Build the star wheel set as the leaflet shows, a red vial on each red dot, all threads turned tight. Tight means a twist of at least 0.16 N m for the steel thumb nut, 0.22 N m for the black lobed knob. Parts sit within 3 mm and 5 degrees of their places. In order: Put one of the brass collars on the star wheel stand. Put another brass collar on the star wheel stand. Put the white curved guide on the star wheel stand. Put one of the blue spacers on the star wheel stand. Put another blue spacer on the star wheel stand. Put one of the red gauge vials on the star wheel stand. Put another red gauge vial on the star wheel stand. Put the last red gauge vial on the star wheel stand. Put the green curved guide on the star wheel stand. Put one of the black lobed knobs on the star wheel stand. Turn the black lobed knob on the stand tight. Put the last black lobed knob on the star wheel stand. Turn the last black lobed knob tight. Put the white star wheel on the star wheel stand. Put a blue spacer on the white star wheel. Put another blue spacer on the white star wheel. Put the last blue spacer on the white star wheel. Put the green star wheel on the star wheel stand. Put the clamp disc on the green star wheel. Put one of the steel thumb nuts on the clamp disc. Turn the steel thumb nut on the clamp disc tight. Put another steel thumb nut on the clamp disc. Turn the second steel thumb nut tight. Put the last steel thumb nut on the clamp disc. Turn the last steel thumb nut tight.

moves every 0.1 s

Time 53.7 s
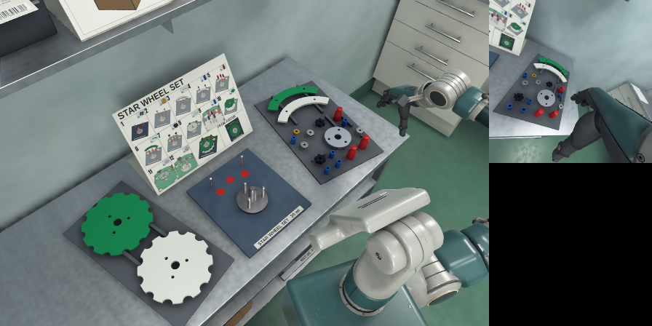C554 R608698432499600501469499595096t515488623i521606624m504606625r487607622l472604602e664652342

R499499499
R499498499
R499493499e501496500
R499487498e501490500
R499481498e501484500
R499478498e501481500
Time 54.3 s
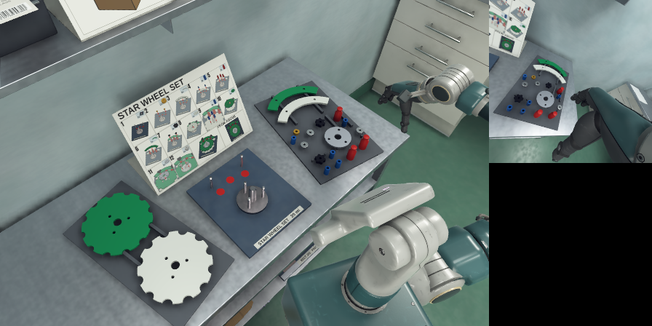C554 R608693432499600500469499595096t515488623i521606624m504606625r487607622l472604602e664647342

R500473499e500478500
R500473499e500478500
R499476499e500480500
R499479499e501482500
R499480499e501482500
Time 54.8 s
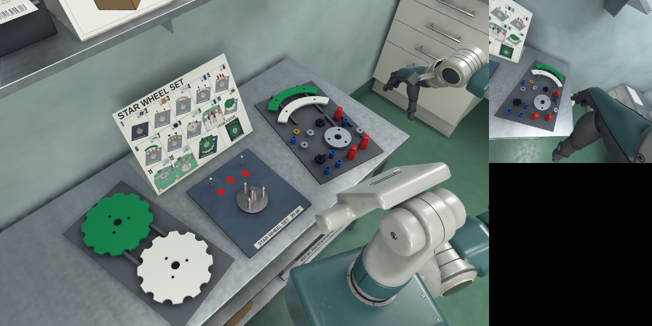C554 R608681432499600500469499595096t515488623i521606624m504606625r487607622l472604602e663635342

R499478498e501481500
R499477498e501481500
R499478499e501481500
R499480499e501482500
R499481499e501483500
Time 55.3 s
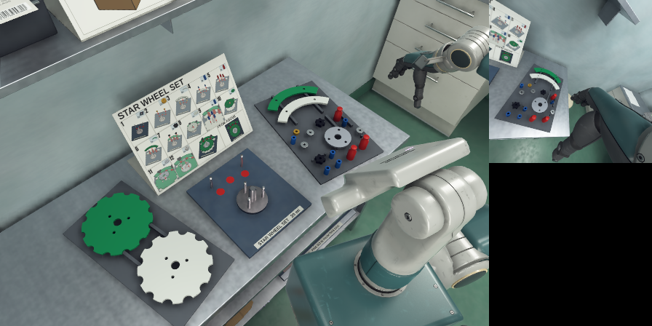C554 R608669432499600500469499595096t515488623i521606624m504606625r487607622l472604602e663624342

R499480498e501483500
R500480498e501482500
R500479498e501481500
R499478499e501481500
R499478499e501481500
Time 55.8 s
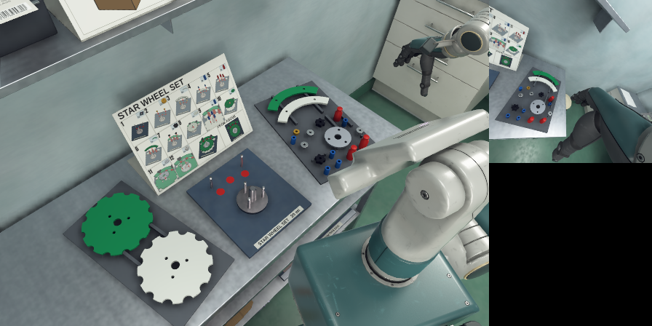C554 R608659432499600500469499595096t515488623i521606624m504606625r487607622l472604602e663613342

R499479499e501482500
R499483498e502484500
R499489498e502489501
hold
hold
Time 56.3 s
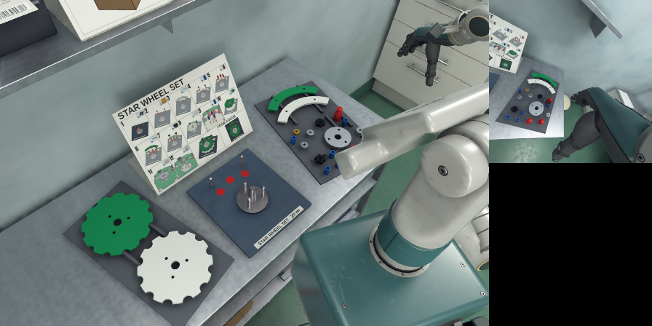C554 R608652432499600500469499595096t515488623i521606624m504606625r487607622l472604602e664606342

hold
hold
hold
B500499503
B501495511
B501489524
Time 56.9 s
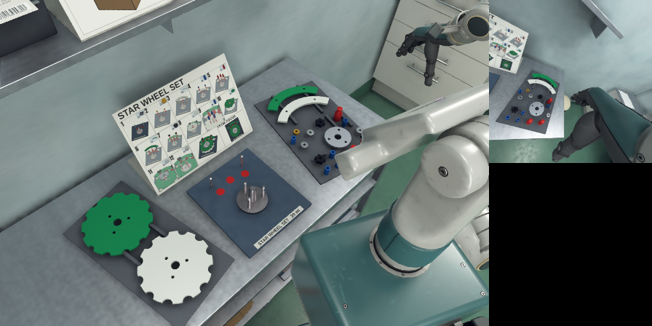C554 R607652433499600501468499595096t515488623i521606624m504606625r487607622l472604602e664606343

B502483537
B503478548
B505473558
B506470566
B506467573
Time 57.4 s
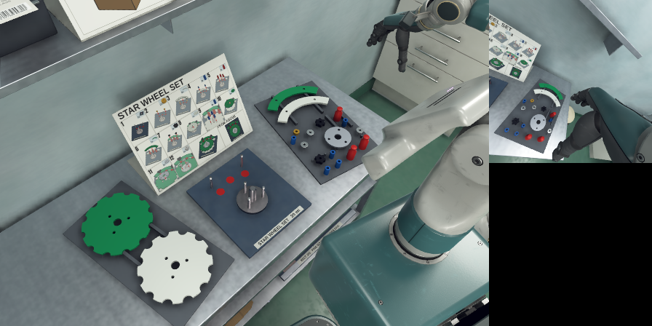C554 R590652446499600500451499587096t515488623i521606624m504606625r487607622l472604602e662606368

B506466577
B507465579
R499498498 B507465578
B507466576
B506468572
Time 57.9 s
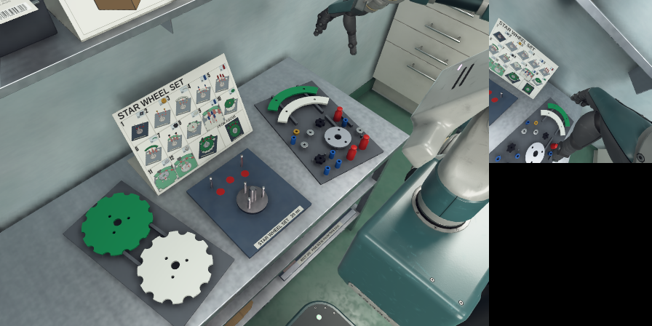C554 R558652459499600500429499570096t515488623i521606624m504606625r487607622l472604602e649605404

B505471566
B504474558
B503478548
B503483537
B502489525
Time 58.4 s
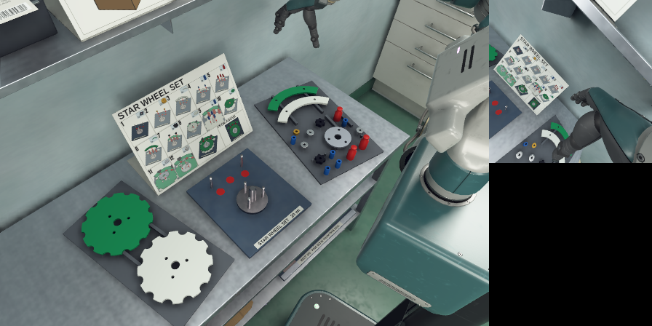C554 R534652463499600500416499554096t515488623i521606624m504606625r487607622l472604602e635605427

B501495512
hold
hold
hold
hold
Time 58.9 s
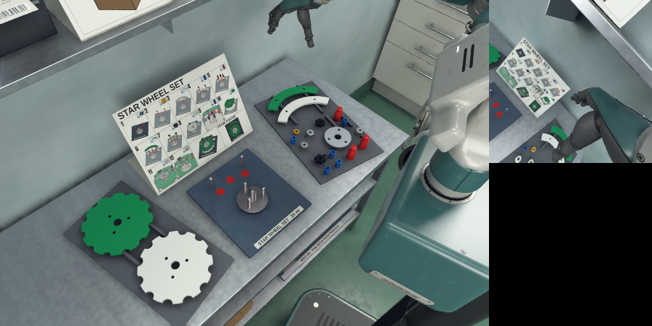C554 R532651462499600500415499553096t515488623i521606624m504606625r487607622l472604602e633606429

hold
hold
hold
hold
hold
Rr500497501
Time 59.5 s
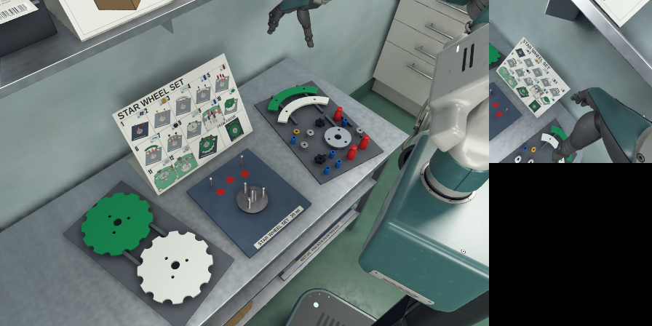C554 R532652462499600500415499553096t515488623i521606624m504606625r487607622l472604602e633606429

Ri501500500m501500500r500476499l501488505
Ri502500500m502500500r501442481l505457504
Ri502500500r502441455l507438480
Rr503464451l505451456
Rl503480459
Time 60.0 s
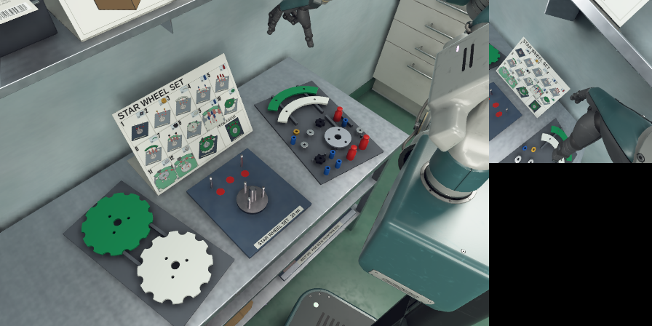C554 R532652463499600500415499553096t515488623i523606624m506606625r490540575l479537574e633606430

hold
Rl500501492
Rr500500498
R502502500r500501496l500500497
R506505504500498499500r500500498
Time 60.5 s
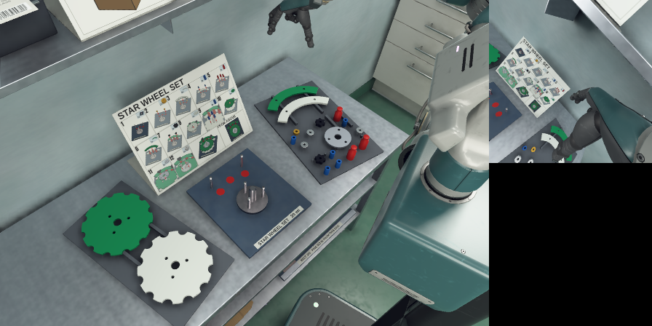C554 R532652463499600500415499552096t515488623i523606624m506606625r490540568l479539560e633606430

R511511508499496498500r500500498e505510501
R516517512499494497500e507513501
R520522514499492496500e508518502
R523529516498490496500e509523503
R524535516498488497500e508525503
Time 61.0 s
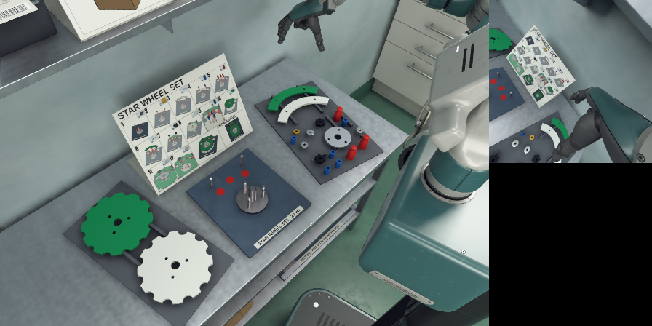C554 R542665471505600497408506539096t515488623i523606624m506606625r490540567l479539560e636614430

R523541514498486497500e508529503
R521545510498484497500e505532504
R518548507498481498500e501533505
R515550504498480500500e499534505
R511551500498479501500
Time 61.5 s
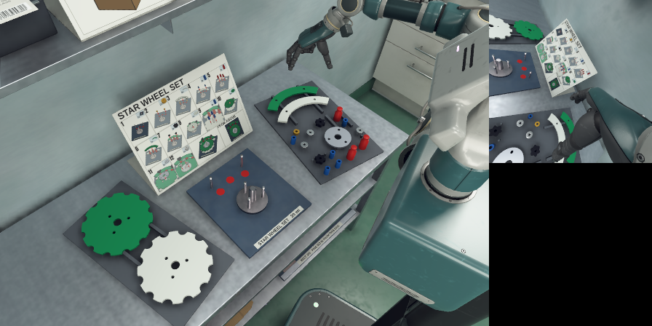C554 R551690475509600495401509507096t515488623i523606624m506606625r490540567l479539560e639629432

R506549496499478502500
R502547494500479503500e492529505
R499542492501480504500e491524504
R496535492502482504500e489522504
R496530492502484504500e490520503
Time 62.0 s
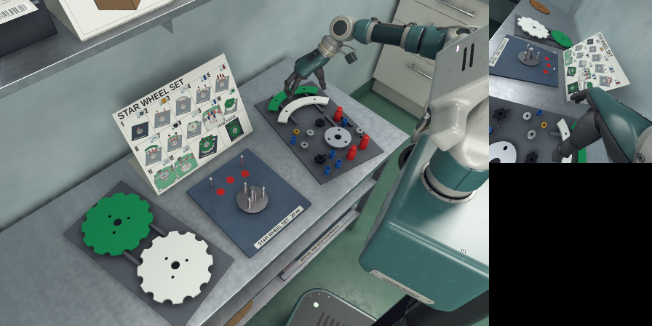C554 R549712472503600499404503472096t515488623i523606624m506606625r490540567l479539560e634643434

R496524492501487503500e490515503
R497517493501491503500
R497510495501495502500
hold
R500500499500499500500
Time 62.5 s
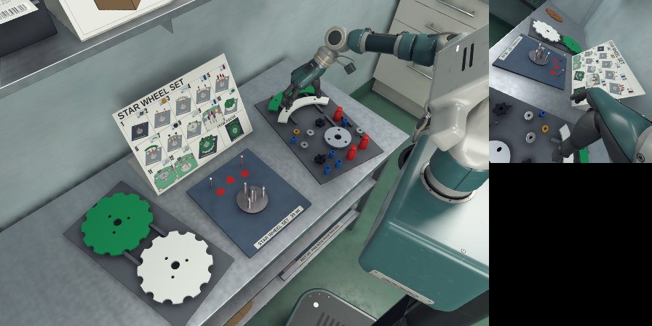C554 R548719470500600500408500460096t515488623i523606624m506606625r490540567l479539560e632648435

hold
hold
R500499498
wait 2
R500498497
R500498496
hold
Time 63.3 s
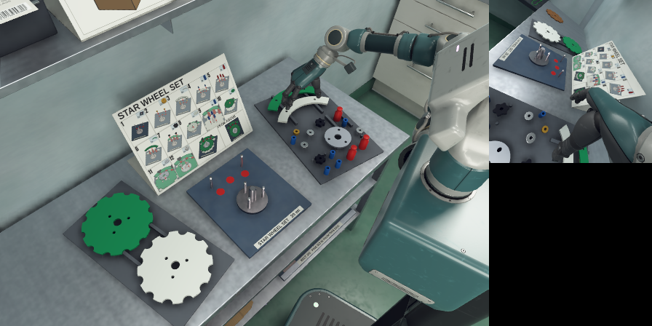C554 R548719470500600500408500460096t515488623i523606624m506606625r490540567l479539560e632648435

hold
hold
R501499499t500505501i500491501m500494500
R501499500t500511501i500486501m500489500
R500503500t500511501i501486500m500488500
R500508500t500513500i501489500m500488500
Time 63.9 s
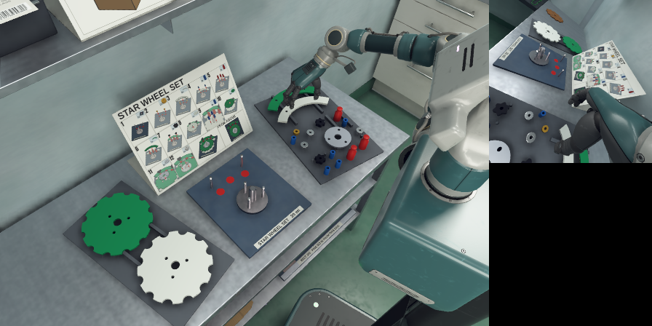C554 R548720470500600500408500460078t515499624i524590625m506594625r490540567l479539560e631648435

R500511499t500512500i500488500m500488500
R500511499t500512500i500487500m500488500
R500511499t500512500i500488500m501488500
R501511500t500511500i500488500m501488500
R500512499t500510500i500495500m500488500
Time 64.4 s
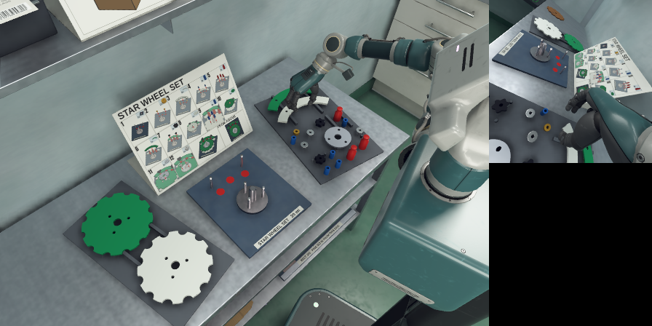C554 R548726471500600500408500460041t515517624i524571625m507575625r490540567l479539560e630651435

R500512499t500509500i500495500m500495500
R500511499501500501500t500503500i500498500m500495500
R501510499t500503500
R501511499t500503499i500497499m500497499r500500499
R500511499t501513497i499493499m499493498r500500497l500501498
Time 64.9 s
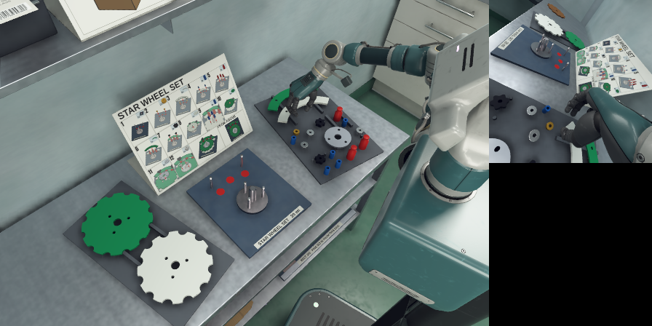C554 R548733471499600500408499460027t515525624i524567625m506568625r490540566l479539560e629655435

R500511499t500502500i500499500m500499500r500500499l500501500
R500511498t500507499i500498500m500497500r500501499l500500499
R500512498t499495502i500504501m500504501r500500501l500500501
R500511499
R501511499
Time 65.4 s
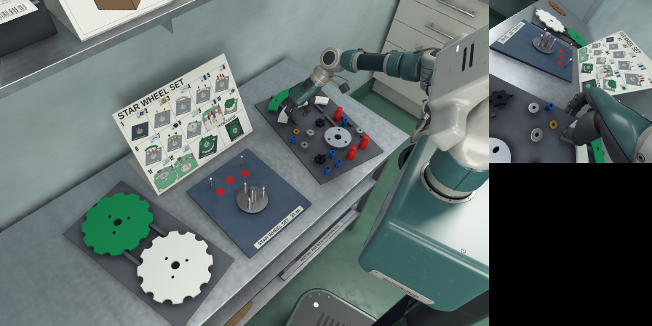C554 R547739471499600500408499460026t515527625i523567626m506568625r490540566l478539559e627659435

R501511499
R500511498t500499500
R500511499
R500511499
R500511499
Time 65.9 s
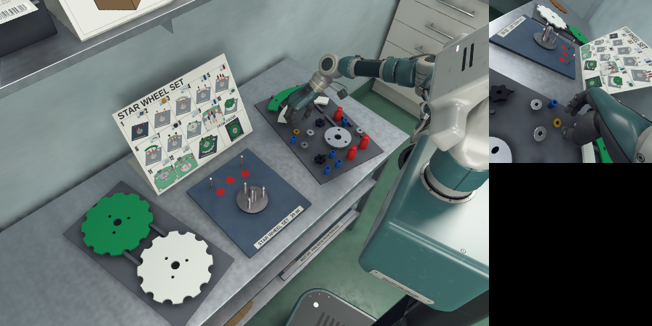C554 R547746471499600500408499460027t515526625i523568626m506569625r490540566l478539559e625663434

R501511499
R501511498
R500510498e494505500
R500508499
R500505499
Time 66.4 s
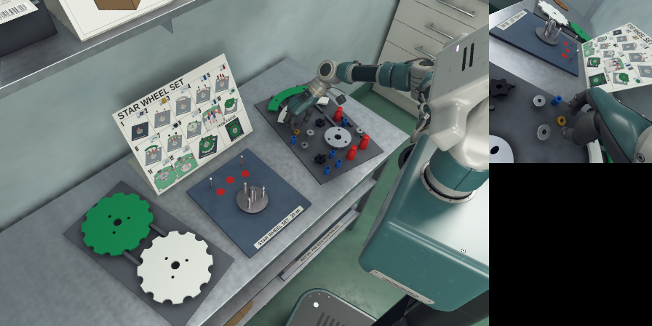C554 R547751471499600500408499460027t515526625i523568626m506569625r490540566l478539559e623666434

R500503499
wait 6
R501499499
hold
hold
hold
R499503498
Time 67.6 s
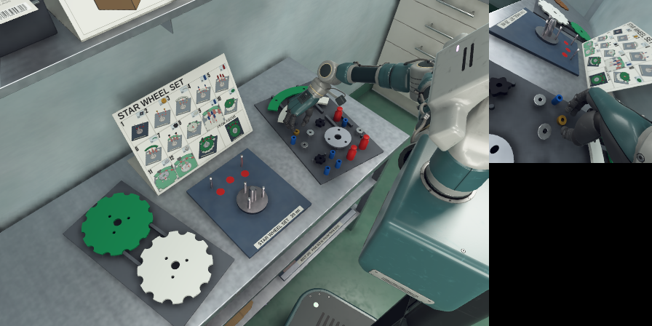C554 R547752471499600500408499460027t515526625i523568626m506569625r490540566l478539559e622666434

R498507497500500501500
R499511497
R500512498
R500510498
R500507498
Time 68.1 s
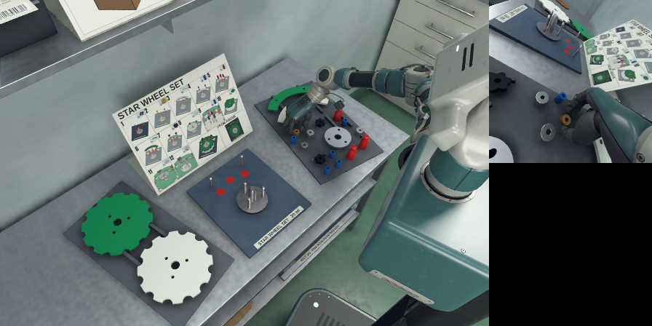C554 R547757471498600500408498460027t515526625i523568626m506569625r490540566l478539559e620670433

R500503498
Rt500504500i500496500m500497500
Rt501506500i500494500m500495500
Rt500506500i500494500
Rt500507499i500495499m500495500
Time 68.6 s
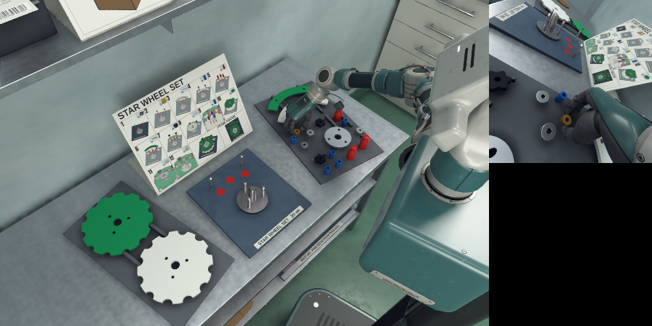C554 R547758471498600500408499460021t515528625i523563626m506564625r490540566l478539559e620671433

Rt500504499i500498499m500499500
Rt501508498i500496499m500498499r500500499l501500499
Rt501512497i499495499m500497498r500500497l501500497
Rt502513496i499494498m500496498
Ri499493498r500500497l501500497
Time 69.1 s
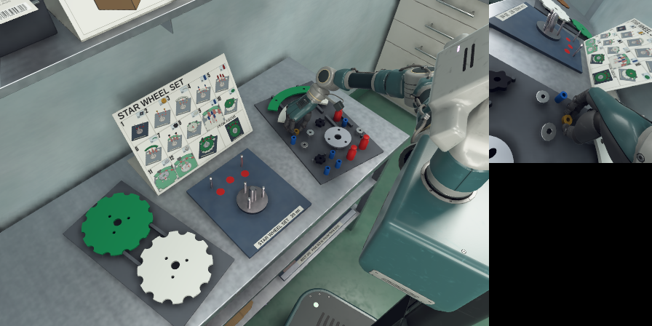C554 R547758471498600500408499460014t514532624i524561625m506561624r490540563l479539557e620671433

Rt502510497r500500497
Rm500496499r500500497l500500498
Ri499494499r500500497l500500498
hold
R501500498i499495498m500497499r500501497l500501498
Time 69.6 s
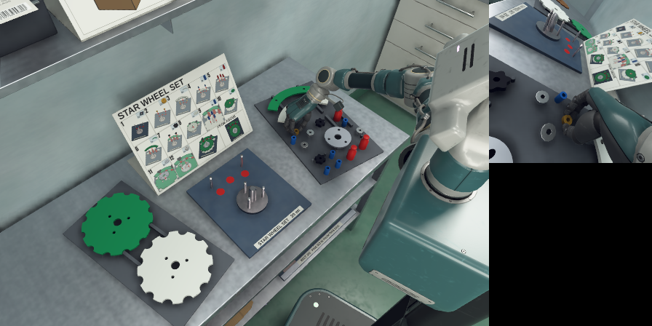C554 R546758471498600500408498460013t515532624i524560626m506560624r491540559l479540554e620671433

R501494498
R500485497
R495471494t502507499m500499500r499501499l500501499
R489462489
R479463481m500499499r499502499l500501499
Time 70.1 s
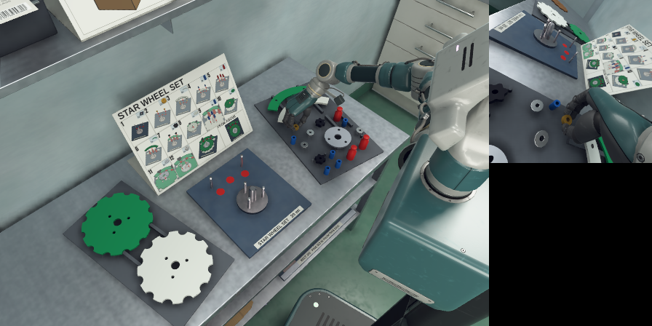C554 R545748469498600500408499460014t515532624i524561625m506561625r490541557l478541552e624664434

R471470474t501507498i499495499m500498499
R465478470499500501500
R463484469e489500504
R462488468
R462491467499500501500
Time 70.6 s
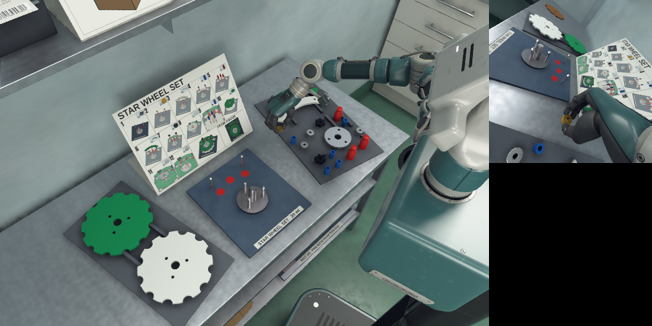C554 R527736455498600500408498460014t515532624i524561626m506561624r490542556l478542551e621662436

R462494467
R462495467
R461496467
R462498467500500501500
R465501470
